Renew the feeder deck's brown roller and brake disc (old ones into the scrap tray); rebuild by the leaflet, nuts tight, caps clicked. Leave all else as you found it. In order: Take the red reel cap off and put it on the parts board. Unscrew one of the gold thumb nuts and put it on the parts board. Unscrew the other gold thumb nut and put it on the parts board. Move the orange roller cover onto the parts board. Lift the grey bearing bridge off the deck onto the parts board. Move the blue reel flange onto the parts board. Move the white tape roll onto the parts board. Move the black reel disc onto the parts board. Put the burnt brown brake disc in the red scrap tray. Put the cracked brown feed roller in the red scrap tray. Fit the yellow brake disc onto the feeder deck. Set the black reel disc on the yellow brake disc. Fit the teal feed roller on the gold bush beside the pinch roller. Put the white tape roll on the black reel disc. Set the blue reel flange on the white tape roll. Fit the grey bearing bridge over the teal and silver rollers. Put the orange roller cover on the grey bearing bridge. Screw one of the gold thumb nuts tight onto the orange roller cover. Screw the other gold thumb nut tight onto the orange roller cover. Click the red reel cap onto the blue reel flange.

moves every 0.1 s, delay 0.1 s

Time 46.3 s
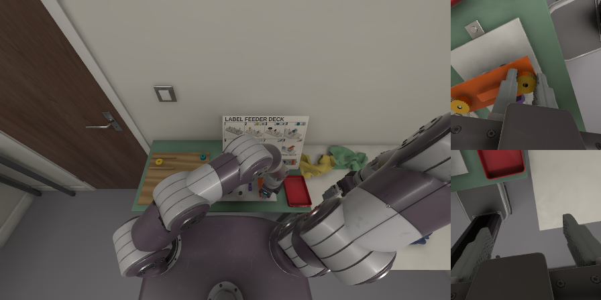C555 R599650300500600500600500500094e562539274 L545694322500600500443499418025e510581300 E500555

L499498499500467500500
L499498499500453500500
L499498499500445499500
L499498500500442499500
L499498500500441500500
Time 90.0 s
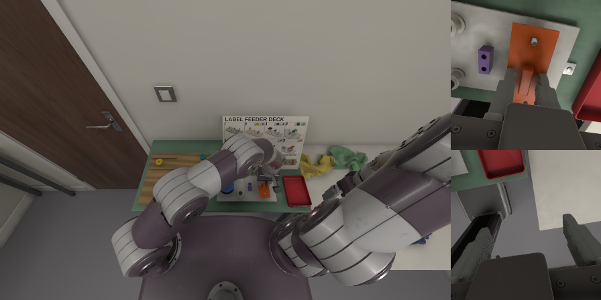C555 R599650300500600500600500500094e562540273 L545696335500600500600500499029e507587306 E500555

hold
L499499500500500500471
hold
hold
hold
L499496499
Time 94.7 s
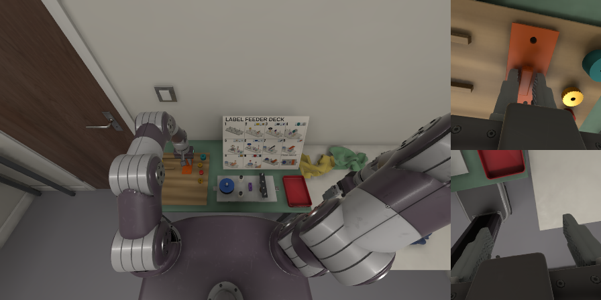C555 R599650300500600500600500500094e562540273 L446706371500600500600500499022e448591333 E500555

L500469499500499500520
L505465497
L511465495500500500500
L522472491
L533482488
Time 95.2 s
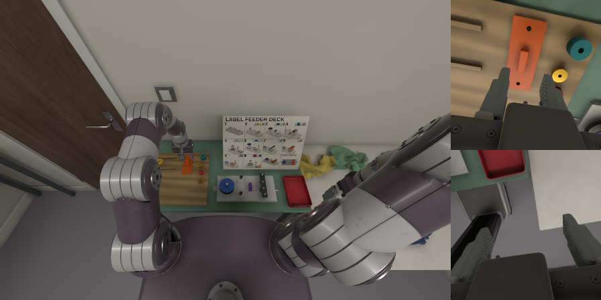C555 R599650300500600500600500500094e562540273 L449691370500600500600500500042e449578328 E500555

L543491484
L549497482
L552500480
L553500479
L553500480
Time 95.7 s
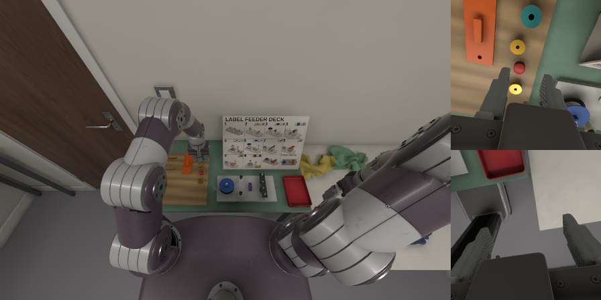C555 R599650300500600500600500500094e562540273 L471686362499600500600501500042e463572323 E500555

L552500480
L552500479
L553500479500501498500
L553500480
L553500480
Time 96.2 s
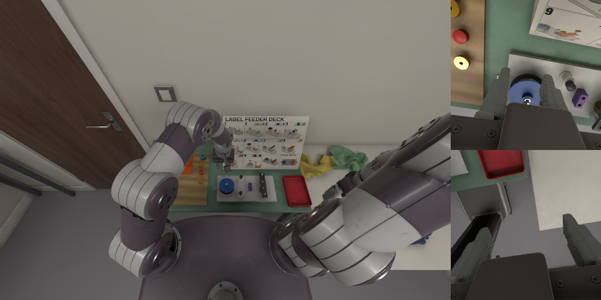C555 R599650300500600500600500500094e562540273 L499686352499600500600501499042e480572317 E500555

L553499480
L552500479
L553500480
L552500480
L546500482
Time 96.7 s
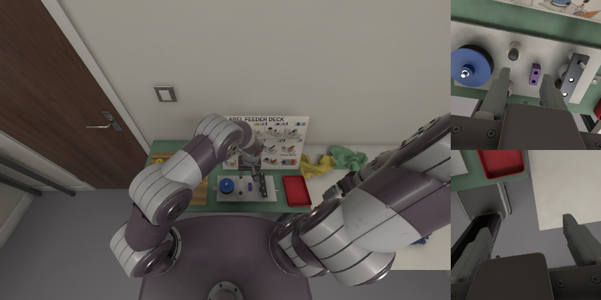C555 R599650300500600500600500500094e562540274 L527686342500600501600500499042e496575309 E500555

L537500485
L526503489
L516508493
L507514497
L502518499
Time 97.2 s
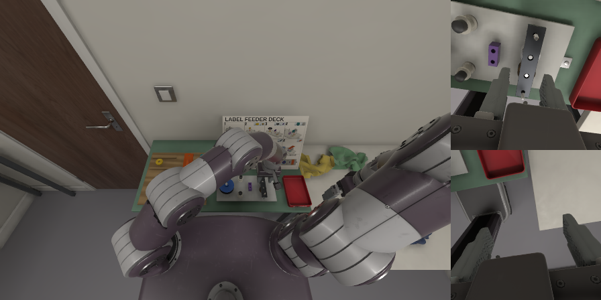C555 R599650300500600500600500500094e562540274 L544688335500600500600500499042e505581305 E500555

L499521499
L499520499
L499515499
L499509499
L499504499
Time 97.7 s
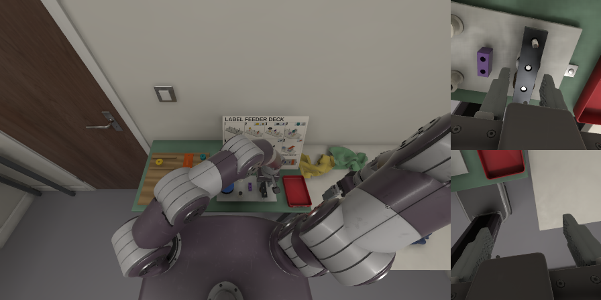C555 R599650300500600500600500500094e562540273 L545698335500600500600500499042e508589306 E500555

hold
hold
L499499500500500500460
L499499500500500500460
L499499499500500500460
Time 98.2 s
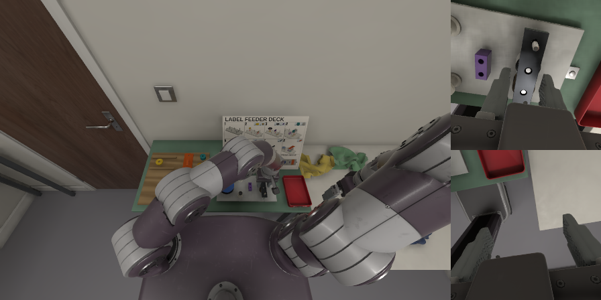C555 R599650300500600500600500500094e562540274 L545699335500600500600500499026e508590306 E500555

hold
hold
L499494499
L499486500
L500476500
L498469499
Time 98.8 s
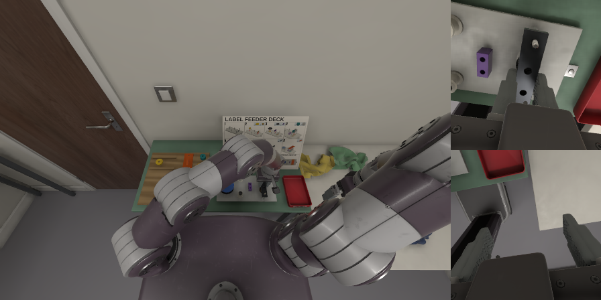C555 R599650300500600500600500500094e562540273 L545697335500600500600500499025e507588306 E500555

L493473498
L485481499
L472491500
L460497500
L450499500
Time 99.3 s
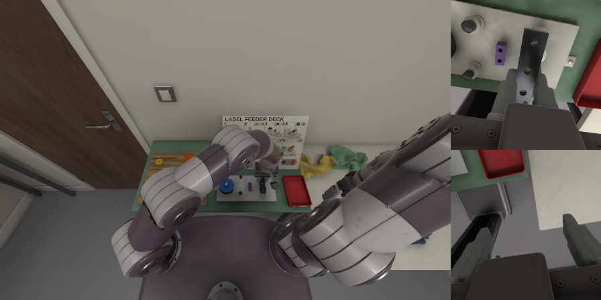C555 R599650300500600500600500500094e562540274 L539686335501600500600499499025e502577305 E500555

L445499500
L443499499
L443499499
Re500501500 L442500499e473487509
L442500499
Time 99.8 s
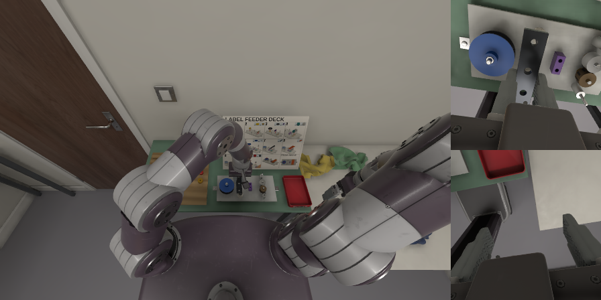C555 R599650300500600500600500500094e562540274 L514685335501600500600499499025e488568308 E500555

L442500500
L443500500
L442499500
L442499500
L442500499
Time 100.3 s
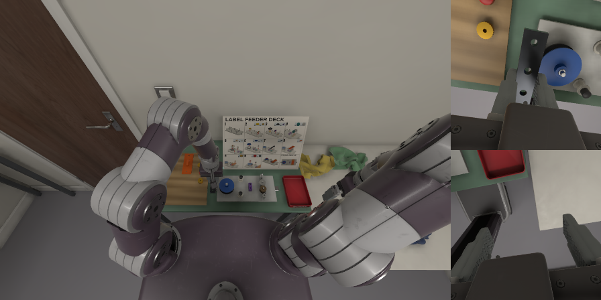C555 R599650300500600500600500500094e562540273 L481686335501600500600499499025e471564312 E500555

L442500499
L442499500
L442499500
L442500499500500502500
L442501499
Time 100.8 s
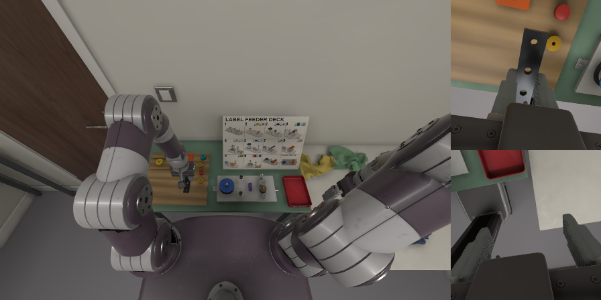C555 R599650300500600500600500500094e562540273 L451686336502600500600498499025e450562314 E500555

L442504499
L442508499
L447517499
L453525499
L466530499
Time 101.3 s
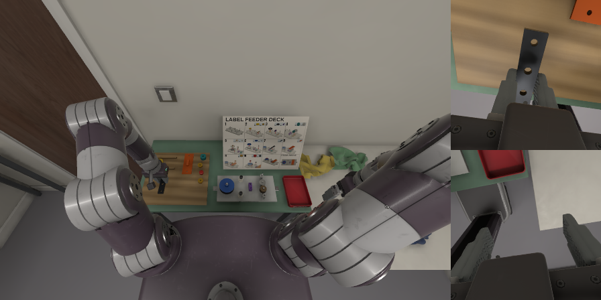C555 R599650300500600500600500500094e562540274 L425688336501600500600499499025e430567314 E500555

L479531500
L490530500
L497527499
L500520499
L500512499
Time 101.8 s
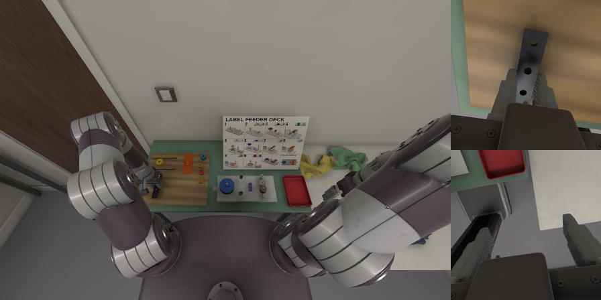C555 R600650300500600500600500500094e563540273 L412706336501600500600499499025e421582319 E500555

L500505499
L500501499
hold
hold
L500500499500500500510
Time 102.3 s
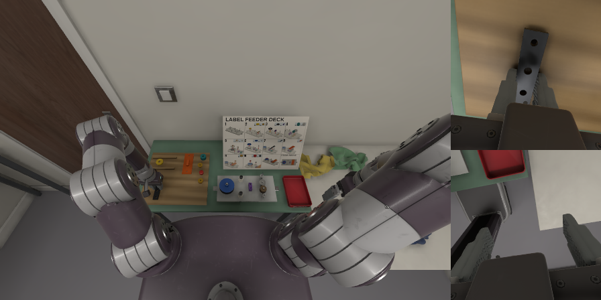C555 R599650300500600500600500500094e562540274 L412709336500600500600500499025e420585320 E500555

L500499499500500500509
hold
L500498500
L500493499
L500486499
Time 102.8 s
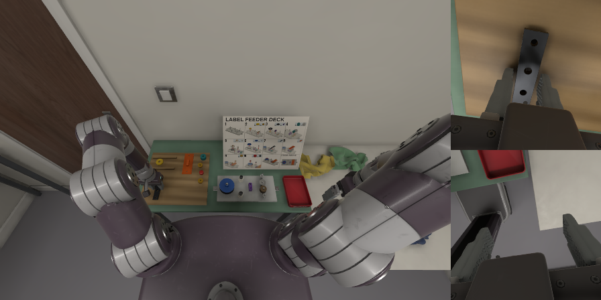C555 R600650300500600500600500500094e562540273 L412708336500600500600500499034e420584320 E500555

L500475499
L501466500500500500504
L505463500
L510464499
L519471499
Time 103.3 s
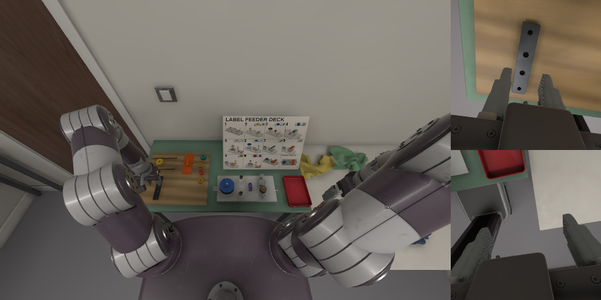C555 R600650300500600500600500500094e563540274 L414693336500600500600500499038e423572315 E500555

L529481499
L540491500
L548497500
L554499499
L557500498
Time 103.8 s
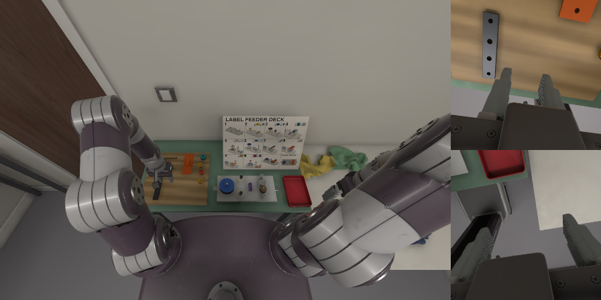C555 R600650300500600500600500500094e562540273 L433686336499600500600501499038e436564313 E500555

L557500499
L557500499
L557500498
L558500498
L558500499500500498500
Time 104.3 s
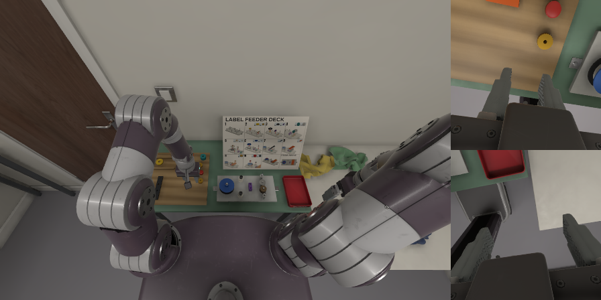C555 R599650300500600500600500500094e562540273 L462686335499600500600501499038e457563314 E500555

L557500499
L555500498
L552500498
L544499499
L535500499
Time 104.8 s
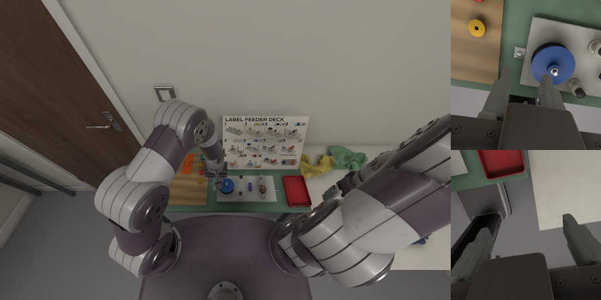C555 R599650300500600500600500500094e562540273 L490686335499600500600501499038e476565311 E500555

L524503499
L514507499
L506514499
L501518499
L499520499
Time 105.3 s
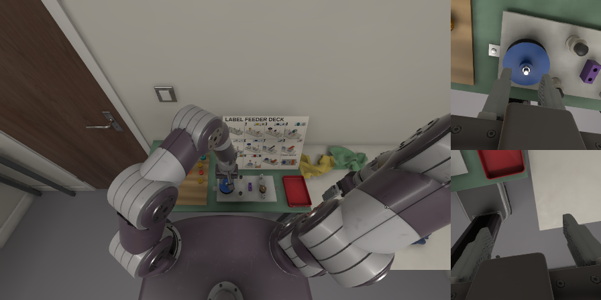C555 R599650300500600500600500500094e562540274 L500691335500600500600500499038e484569311 E500555

L499519499
L500515499
L499509499
L499504499
hold
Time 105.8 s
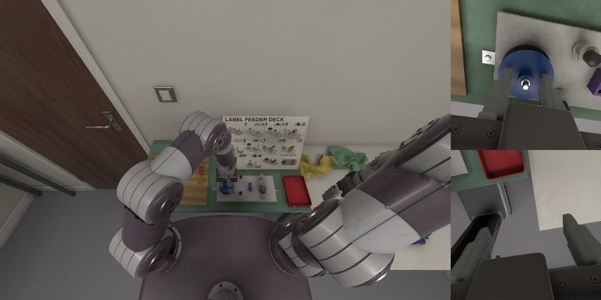C555 R599650300500600500600500500094e562540273 L500699335500600500600500499038e486576314 E500555

hold
L499499499500500500462
hold
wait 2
L499498499
L499493499
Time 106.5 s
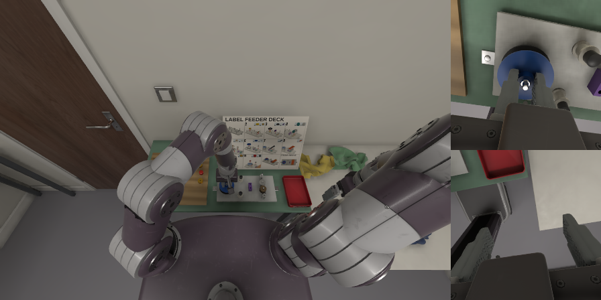C555 R599650300500600500600500500094e562540273 L500699335500600500600500499021e486577314 E500555

L499486499
L499476499
L498469499
L494473500
L487482501
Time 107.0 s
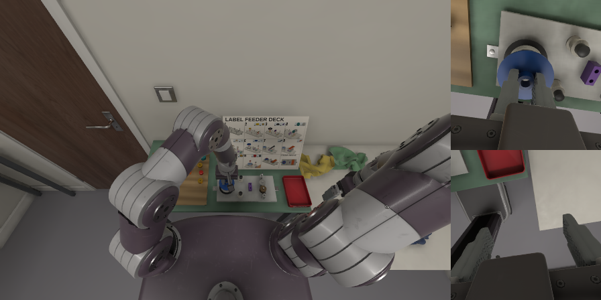C555 R599650300500600500600500500094e562540273 L500690335500600500600500499021e483569311 E500555

L477490502
L467496503
L455500504
L448500505
L444500505
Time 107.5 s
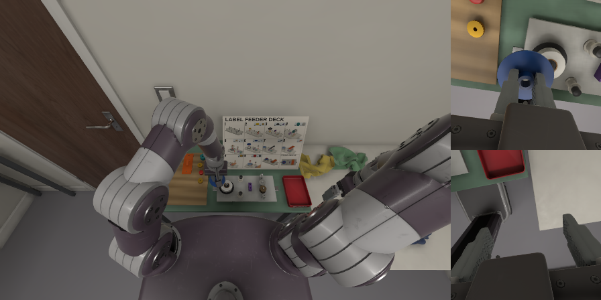C555 R599650300500600500600500500094e562540273 L486685336501600500600499499021e473564311 E500555

L443500504
L444503504
L445509504
L451517504
L460525503
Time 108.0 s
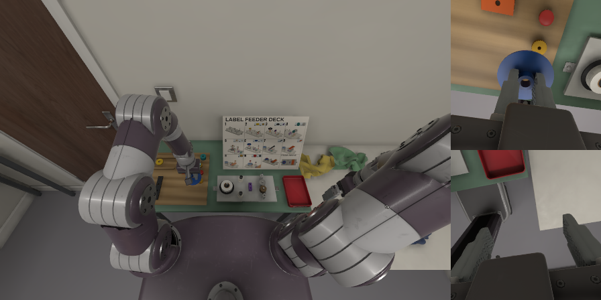C555 R599650300500600500600500500094e562540274 L460686339501600500600499499021e455564316 E500555

L473530502
L483531501
L492530500
L497528499
L500521499
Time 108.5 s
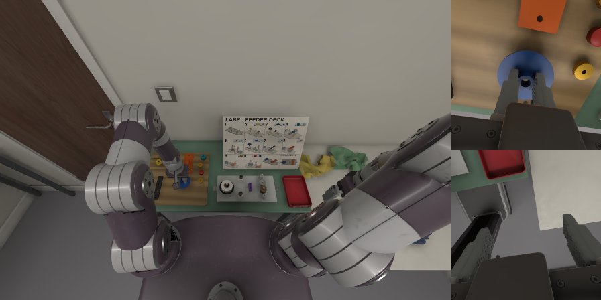C555 R599650300500600500600500500094e562540273 L445702340501600499600499499021e446577323 E500555

L500512499
L500505499
hold
hold
hold
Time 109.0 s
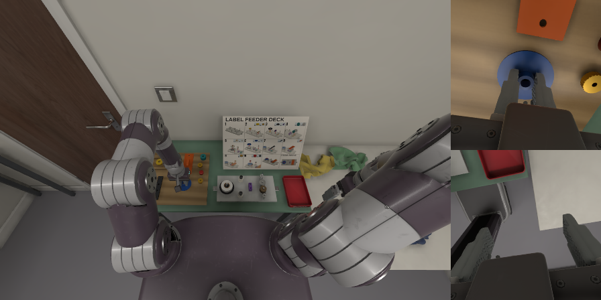C555 R599650300500600500600500500094e562540274 L445708341500600500600500499021e445583326 E500555

L500501498500500500510
L500501498500500500509
hold
hold
L500496499
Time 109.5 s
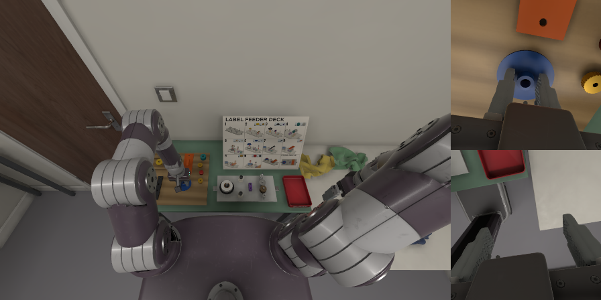C555 R599650300500600500600500500094e562540273 L445708340500600500600500499030e445583326 E500555

L500490499
L499481500
L499471500
L502465499500500500540
L507463498500500500540
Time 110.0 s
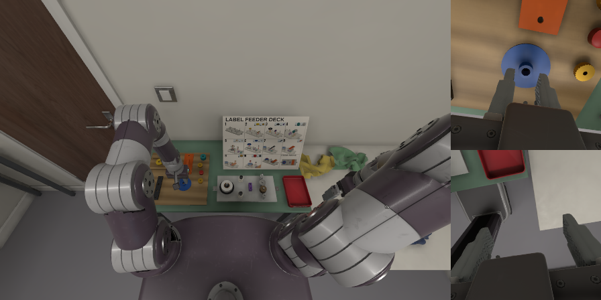C555 R599650300500600500600500500094e562540273 L445701340500600500600500499030e446576323 E500555

L516468498500500500540
L527477497
L538487496
L548495495
L554499494
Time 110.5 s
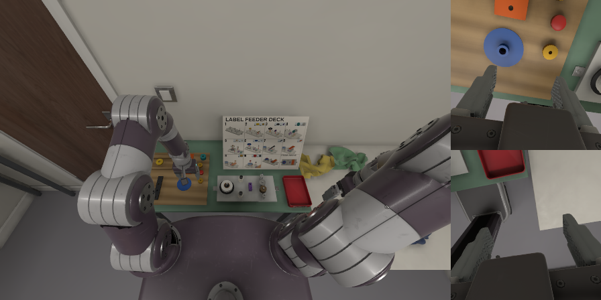C555 R599650300500600500600500500094e562540274 L458686339500600501600500499075e454564316 E500555

L556500493
L556500493
L556499493
L551499494
L543500495
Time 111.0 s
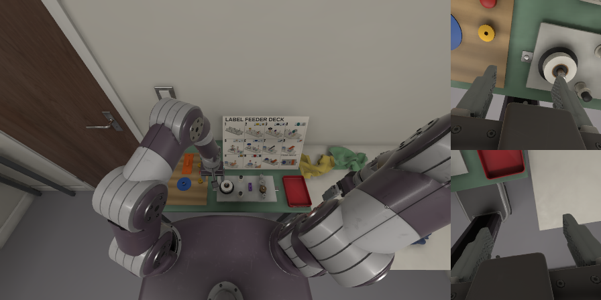C555 R599650300500600500600500500094e562540273 L487686336499600500600501499075e474565312 E500555

L532503496
L521507497
L512515498
L504523499
L500528499500500499500
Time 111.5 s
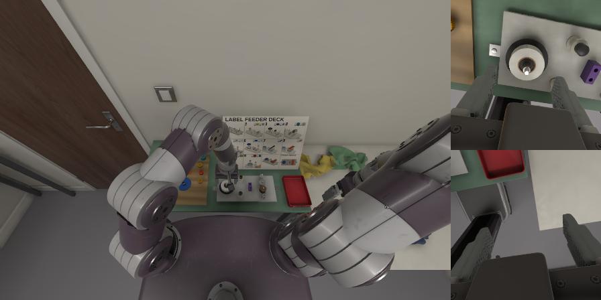C555 R599650300500600500600500500094e562540274 L500691335499600500600501499075e484569311 E500555

L499529499
L499525499
L499517499
L499509499
hold
